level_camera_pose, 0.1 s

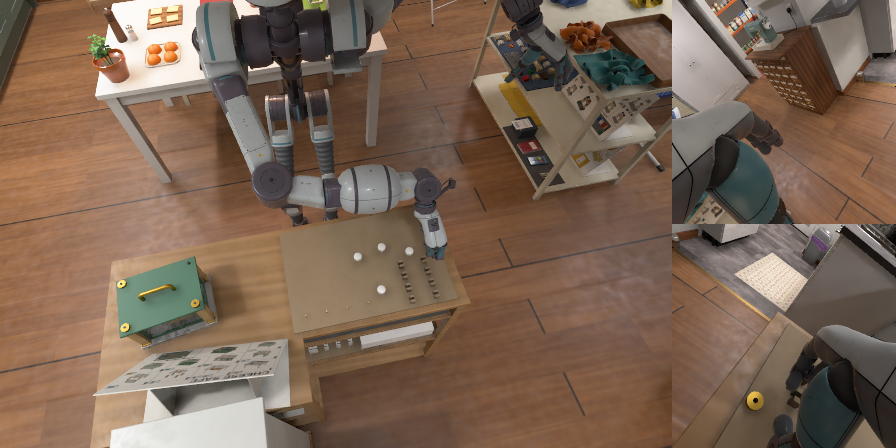R 267 1159 609, -3 99 12, 24 12 -96, 19, tips 24 31 133, 25 86 135, 9 54 93. L 573 801 978, 1 100 1, -96 1 27, 119, tips 22 14 152, 30 -130 154, 6 -130 154. Base. Camera 1210, -3 86 52, 100 4 0
R567790402497599512524512404019t500500500i500500500m500500500 L643700495501600501404501527119t500500500i500500500m500500500 B500500500

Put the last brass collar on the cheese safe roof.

R573793403497599511527511404019i499499500 L643700495501600500404501527119
